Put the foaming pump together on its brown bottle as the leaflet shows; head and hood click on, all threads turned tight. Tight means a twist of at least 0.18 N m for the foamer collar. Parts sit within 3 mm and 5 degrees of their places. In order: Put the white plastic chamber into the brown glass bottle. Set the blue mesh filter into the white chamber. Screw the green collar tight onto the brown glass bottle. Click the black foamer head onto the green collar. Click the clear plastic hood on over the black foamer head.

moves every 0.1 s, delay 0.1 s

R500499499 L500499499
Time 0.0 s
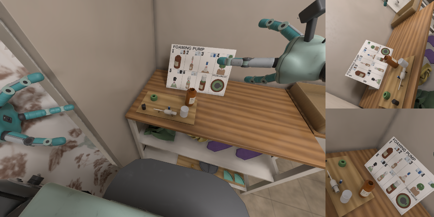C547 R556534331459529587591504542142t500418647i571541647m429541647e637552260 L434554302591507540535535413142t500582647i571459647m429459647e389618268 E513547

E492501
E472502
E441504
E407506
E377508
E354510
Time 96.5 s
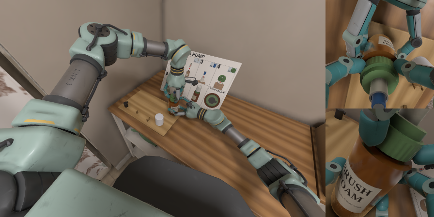C548 R520626375423520561563500578053t500446648i520515648m481515648e594608275 L516609372499600499518499402041t500528646i525485646m475486646e455532342 E520547

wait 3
L500497499
hold
hold
Lt500488496i486509494m515509494
R500498498501500500500 L500497498500498500500t500496499i495503499m505503499
L500497498500497500500t500501500i501500500m499500500
L500498498500493500500t500502500i502499500m498499500
L499498499501478500500t500503500i502498500m497498500
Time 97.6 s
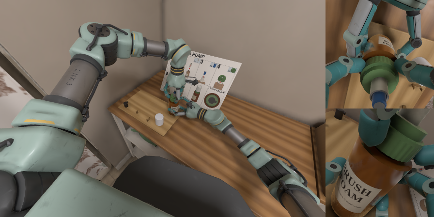C548 R520626375423519561563500578053t500446648i520515648m481515648e594608274 L516609372499600498520499402044t500530647i526485647m474485647e455532342 E520547

L499498499501460501500t500503500i503498500m497498500
L499499499501446501500
L500499498500439501500
L500499498500437500500i501499500
L500499498500436500500t500501500i501499500
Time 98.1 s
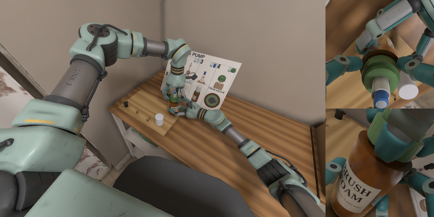C548 R520625375423519561563500578053t500446648i520515648m481515648e594608274 L516608372499600499570500429052t500534647i529483647m470483647e455532342 E520547

L500499498501436501500m499499500
L500499498501435501500t500501500
L500499499501435501500t500501500
L500499499501435500500
L499498499500436500500
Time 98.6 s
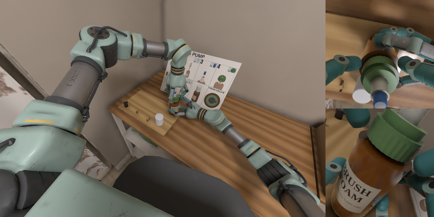C548 R520625375423519561563500578053t500446648i520515648m481515648e594608274 L516609372499600499598501519054t500535647i530482647m470482647e454534342 E520547

L499498498500436501500
L499499499500436501500
L500499499501435501500
L500499499501435501500
L500498498501436501500
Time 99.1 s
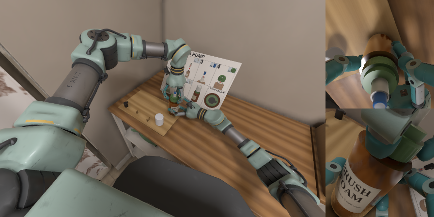C548 R520625375423519561563500578053t500446648i520515648m481515648e594608274 L516609372499600498539502592054t500535647i530482647m469482647e453536343 E520547

L500498498501436500500
L500498498501436500500
L499499499500435501500
L500499499500435501500
L500499499500436501500
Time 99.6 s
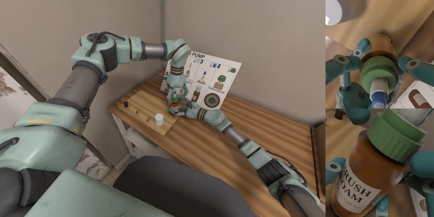C548 R520625375423519561563500578053t500446648i520515648m481515648e594608275 L516608372499600499437500578054t500535647i530482647m469482647e453539343 E520547

L501499498501440500500
L500499498501458500500
L500499498500478500500
Le505499500
hold
